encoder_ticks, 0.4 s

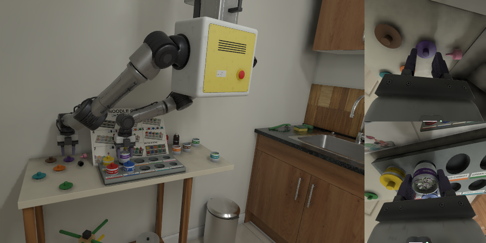R joints 49 -21 -102 58 54 -74 97, 329 235 71, 0 0 -100, -17 -99 0, 51. L joints 30 33 -27 54 41 -77 -10, 540 451 46, 0 0 -100, -17 -99 0, 36. Torso joints 570. Base. Camera -695 699 537, 76 -61 -24, -61 -79 8
2601,1812,889,2704,2668,1202,3156,51,2395,2422,1745,2666,2517,1174,1932,36,570,0,0,2048

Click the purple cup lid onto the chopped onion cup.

2589,1806,885,2679,2662,1216,3145,47,2411,2396,1736,2592,2511,1213,1900,36,570,0,0,2048
